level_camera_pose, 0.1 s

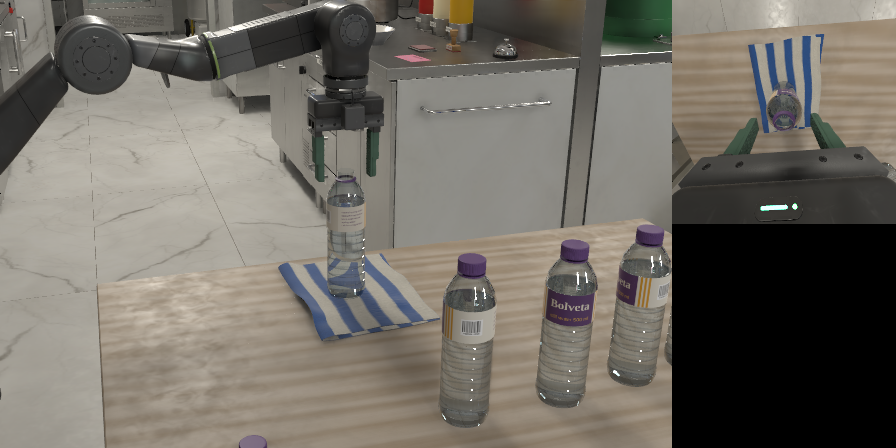R 13 392 1258, 0 100 0, 95 0 30, 75. Camera 608, 0 36 93, 100 1 0
R503598564500600500595500530075

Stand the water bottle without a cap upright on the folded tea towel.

hold
